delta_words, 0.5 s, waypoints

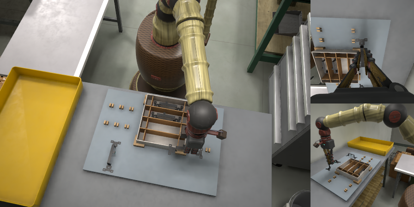R 133 977 331, 0 100 0, -12 0 -99, 10. Base. Camera 1935, 0 88 47, 100 0 0

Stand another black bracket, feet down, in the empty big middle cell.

R left 80 down 13 away 115 tipaway 1 cw 4 close 10 B500500500
